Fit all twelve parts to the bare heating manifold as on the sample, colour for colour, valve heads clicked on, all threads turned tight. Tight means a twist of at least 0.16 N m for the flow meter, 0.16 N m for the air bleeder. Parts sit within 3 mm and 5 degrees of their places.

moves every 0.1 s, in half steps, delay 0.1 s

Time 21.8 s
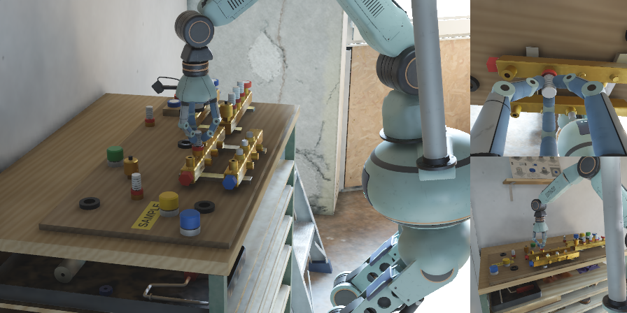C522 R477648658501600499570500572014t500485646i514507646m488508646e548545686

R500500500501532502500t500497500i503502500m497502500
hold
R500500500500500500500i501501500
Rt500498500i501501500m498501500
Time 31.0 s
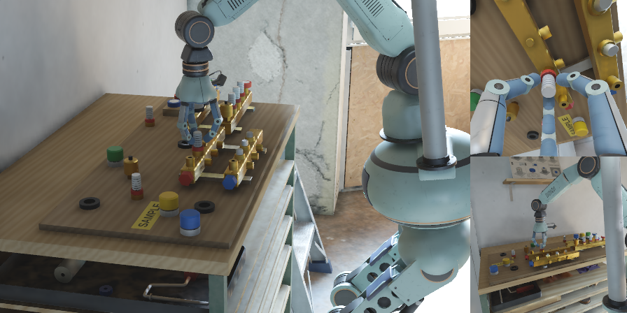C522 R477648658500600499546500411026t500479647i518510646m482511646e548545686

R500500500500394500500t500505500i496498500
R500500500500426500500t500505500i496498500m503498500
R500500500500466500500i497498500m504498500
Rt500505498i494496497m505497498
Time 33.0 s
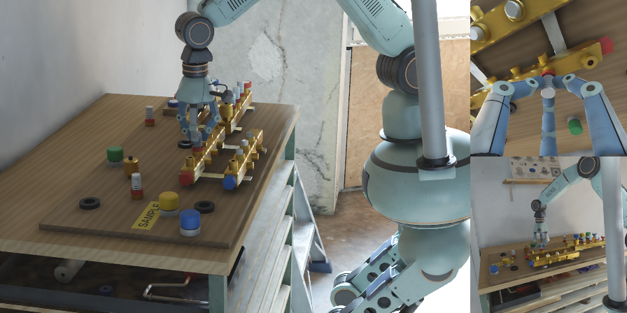C522 R477648658500600500405500469013t500485646i512507646m488507645e548545686

R500498500500592500500
R500498500500572500500
R500498500500560500500t500518490i479487485m518487487
R501498497500556500500t500513493i485491490m512491492
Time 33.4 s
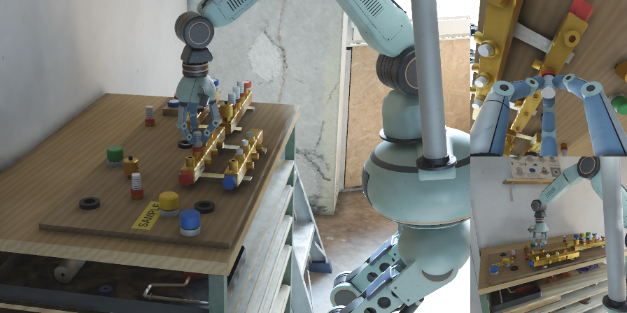C522 R477649658500600499405500532013t500485646i512507646m488507645e548545686

R501498497500554500500
R500498500500556500500i484490490m513490491
R500498500500556500500t500516492i482489488m516488489
R499498498502556499500t500518491i478488486m517486488
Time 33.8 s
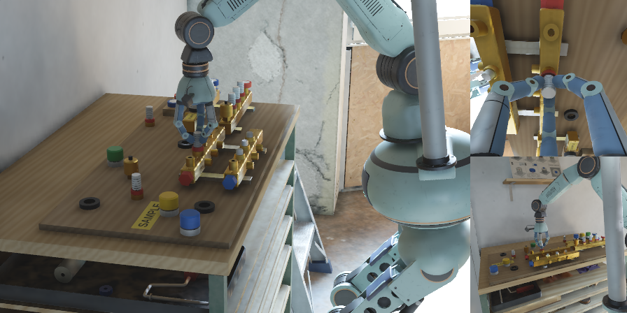C522 R477649658500600499426501568013t500485646i513506646m488508645e548545686

R499498498502556499500t500519490i476489485m518485487
R499498498501556502500i475490484m517484487
R499498498501556502500m516483487
R499498498500556500500i473492484m514482487
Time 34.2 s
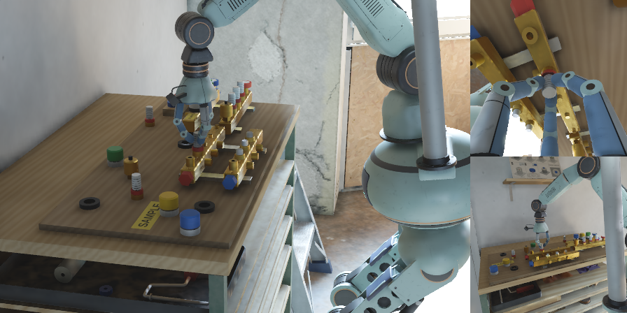C522 R477649658500600500460500592013t500486646i515504645m491510644e548545686

R497498499500556500500
R497498499501556502500i472495484m512479488
R497498499501546502500
R497498499500530500500t501518489i472497484m511476487
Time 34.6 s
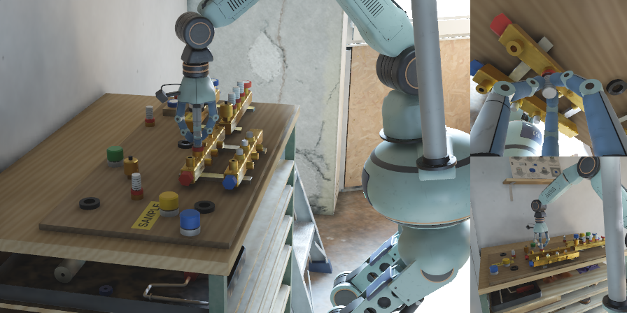C522 R477649658500600500499500600013t500486646i515502645m492512644e548545686

R498498501500522500500t501518490i471498484m510475487
R500498500500520500500
R500500500500494500500t501518489i472501484m510473486
Rt501518490i472502485m510472486
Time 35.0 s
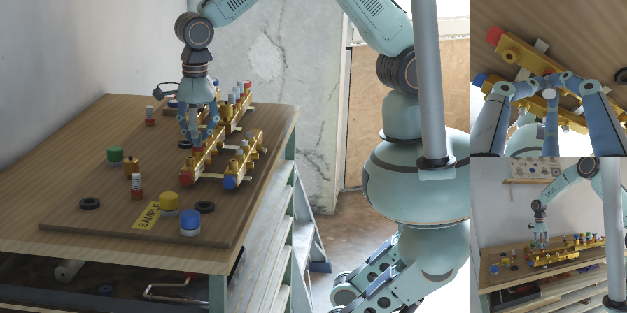C522 R477649658500600499513501599012t500486646i514501645m491512645e548545686

Rt501518489i472502485m510471485
Rt501518489i472503485
Rt501518489
R502500499500500500500t501511495i485498493m509484493
R502500499500498500500t500501500i498500500m501498500
R502500499500498500500t500498500i502501500m498501500
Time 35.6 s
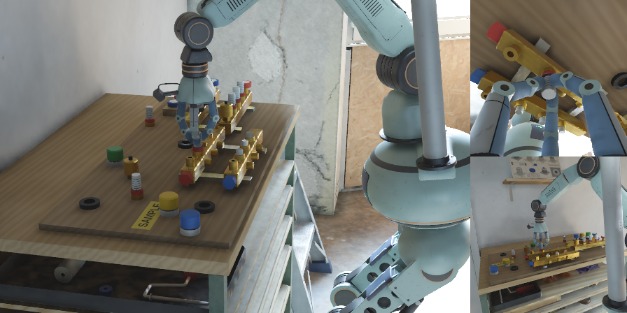C522 R477649658500600499507501600013t500486646i514502645m491513645e548545686

R502500499500498500500t500496500i503502500m496501500
R500492500t500496500i502503500m495501500
R500472500t500497500i501502500
R496452509500494500500t500496500i503504500m496500501
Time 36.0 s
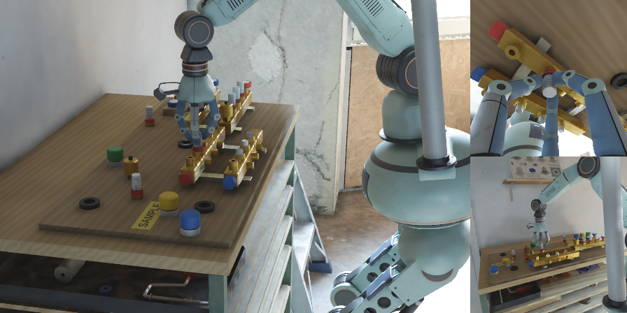C522 R477647658501600499505500600021t500482646i517504646m487514645e548545686

R490436526500480500500t500496500i503505500m495498501
R477440549500468500500i502506501m495498501
R467464571500464500500
R461488586500464500500i501503501m498499501
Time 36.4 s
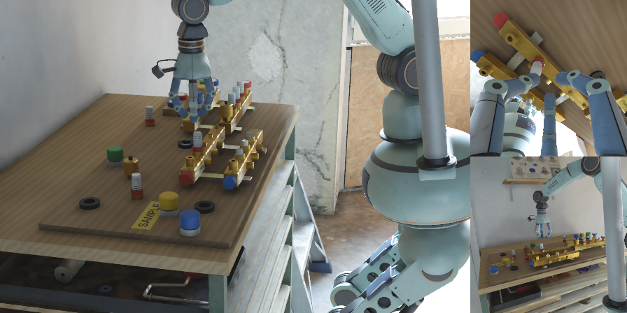C522 R474635666500600499488501599028t500477646i520509646m482512646e551542689

R459504591500464500500
R459512591500462500500m499500500
R460518589500462500500t500499501i500501500m499500500
R460520589500462500500
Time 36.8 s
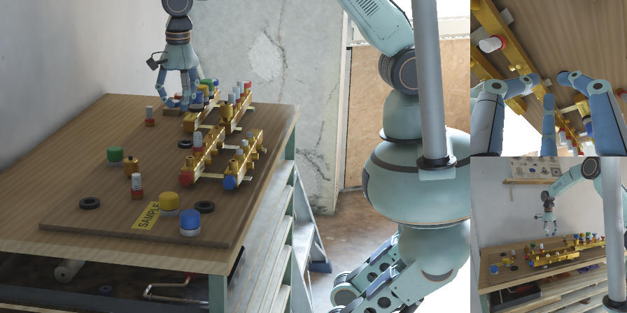C522 R465636685500600499461501592030t500477646i520511647m480512647e547545695

R461522590500462500500
R461522590501462502500
R460520589501462502500
R460520589500462500500
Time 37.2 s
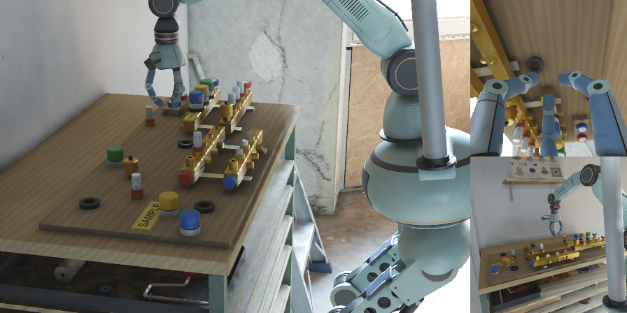C522 R456641705500600499437501577031t500476647i520512647m480512647e539552702

R460522589500462500500
R462522588501462502500
R462522588501464502500
R463522585501464502500
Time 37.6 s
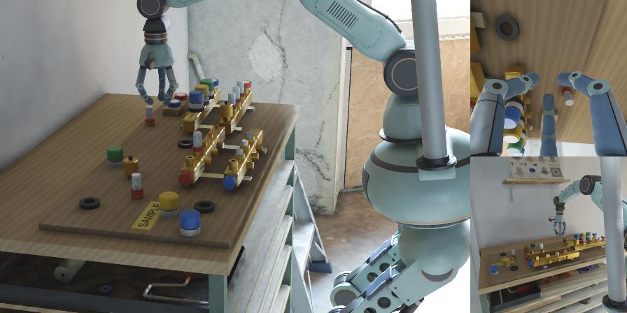C522 R446646726501600499416501554031t500476647i520512647m480512647e529565713

R466524579500462500500
R472522564500462500500
R479518544501462502500
R489512525501470502500
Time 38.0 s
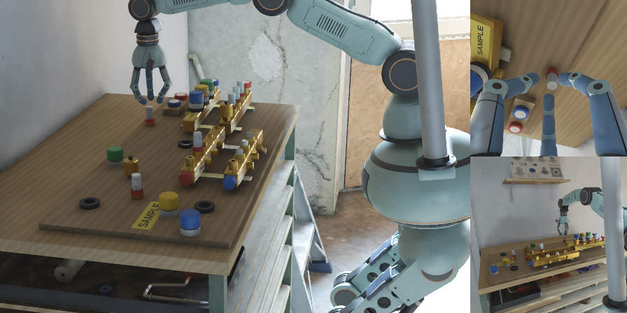C522 R440650740501600499405501531031t500476647i520512647m480512647e524576719

R495506512503484501500
hold
R499500498500500500500
hold
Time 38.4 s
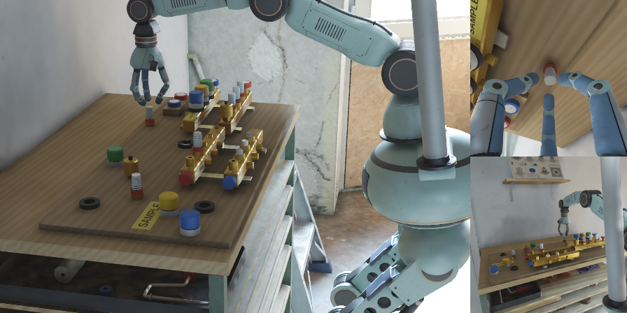C522 R439651742501600500402501520031t500476647i520512647m480512647e522580720

hold
R498512501
R496524500
R496530500
R498530501
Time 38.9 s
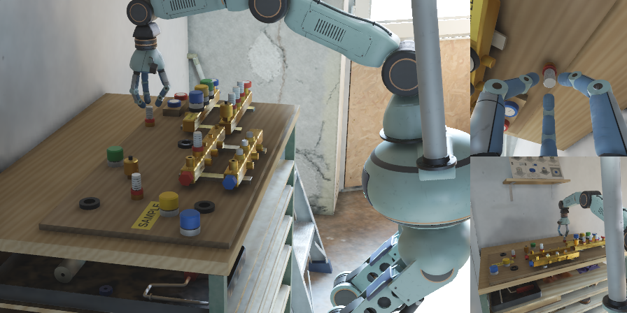C522 R439654742501600499402501521031t500476647i520512647m480512647e522581721

R501520502
R500510500
R500504500
hold
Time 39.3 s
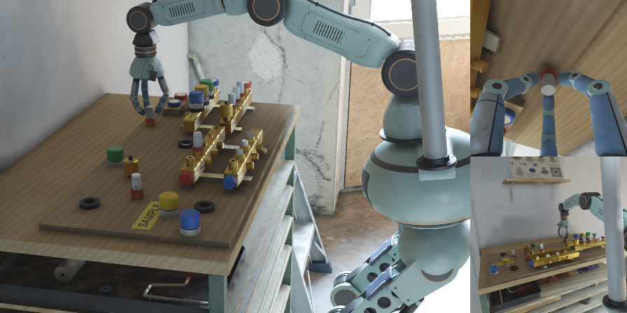C522 R438658742500600499402501521031t500476647i520512647m480512647e521583721

hold
Rt500506500i496497500m504497500
hold
Rt500506500i496497500m505497500
Rt500505500i495498500m505497500
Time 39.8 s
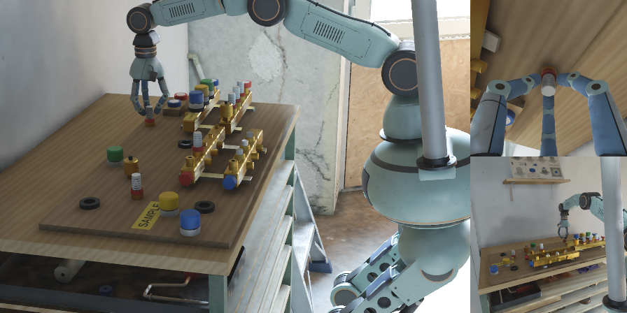C522 R438658742501600499402501521024t500481647i518510647m482510647e521583721

Rt500502500i498499500m502499500
Rt500507497i493496496m507496496
Rt500513493i484491491m516491491
Rt500519489i477487485m523487485
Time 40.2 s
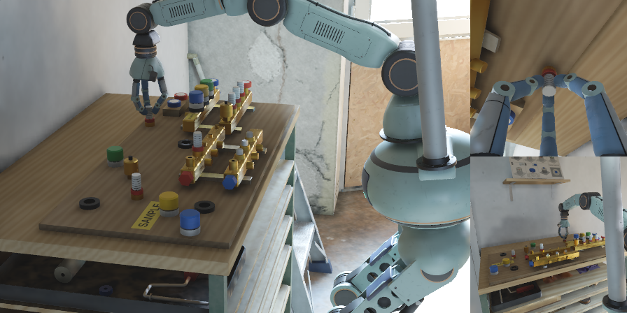C522 R438658742501600499402501521016t500485647i514508646m486508647e521583721

R502498499t500519489i477487484m523487484
R503484496500492500500
R506466490500482500500m523487484
R521456472500474500500
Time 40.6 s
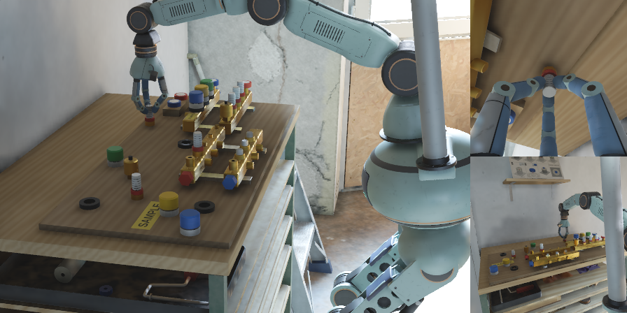C522 R439656741501600499401501517013t500486646i513507645m487507645e522580720

R540456452500468500500i477487485
R552460437500464500500
R557470429500462500500
R558478428500462500500
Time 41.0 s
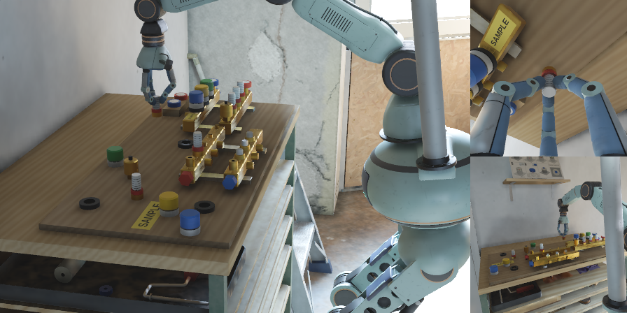C522 R446648732500600500400500495013t500486646i513507645m487507645e529566715

R558482428499464498500
R559484426499464498500
R557486427499464498500
R557486427499462498500
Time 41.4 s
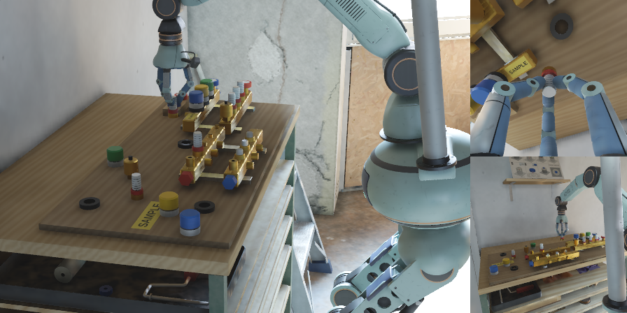C522 R461644715500600500407500464013t500486646i513507645m487507645e543549706

R559488426499462498500
R560492427497464499500
R558494428498464501500
R552498434500464500500
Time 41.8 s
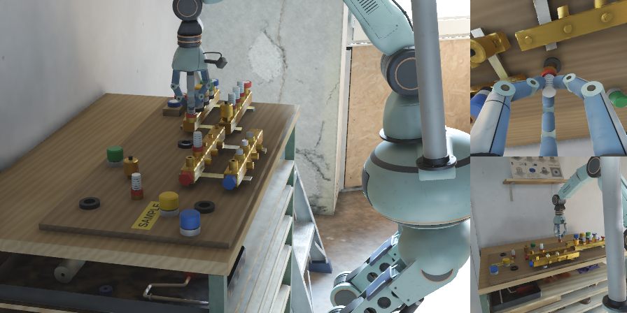C522 R474642699500600500420499440013t500486646i513507645m487507645e553540700

R547506441499464498500
R532516459499468498500
R517518477499474498500
R507514492499486498500
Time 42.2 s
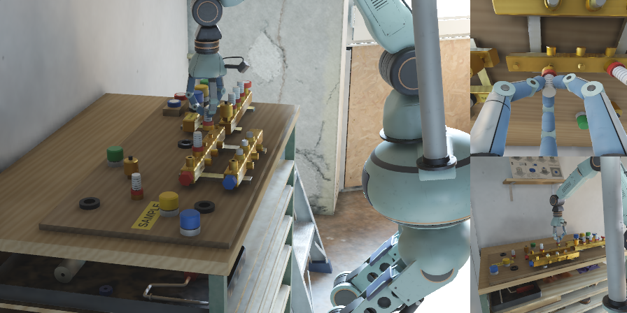C522 R482643688499600500436500423013t500486646i513507645m487507645e557538698

hold
hold
hold
hold
R497500504
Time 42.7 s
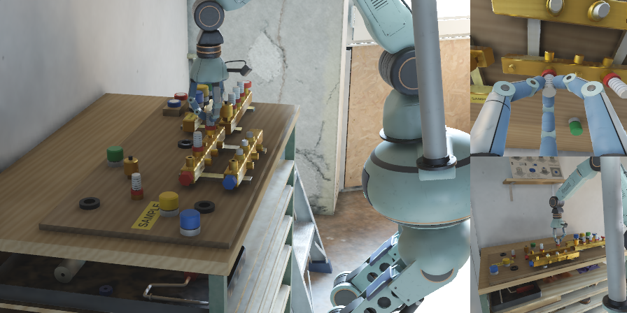C522 R483645687500600500441500419013t500486646i513507645m487507645e557538698

R498500505
R499502503
R500504500
R500508500
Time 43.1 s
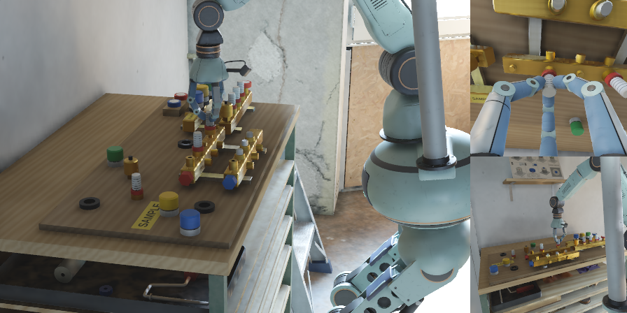C522 R483645688500600500441500419013t500486646i513507645m487507645e557538698

R500510500
R500510500
R500508500
R500500500
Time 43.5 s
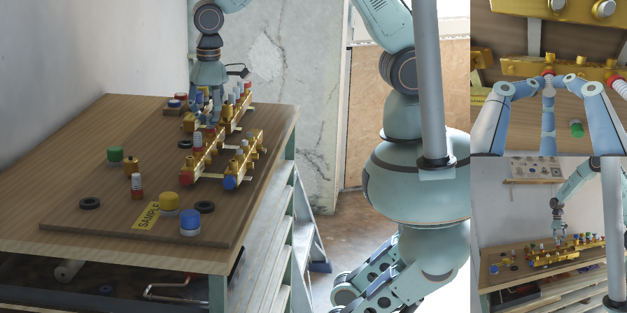C522 R483647688500600500441500419012t500486646i513507645m488507645e556539698

hold
hold
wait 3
R500500500500506500500
R500500500500540500500
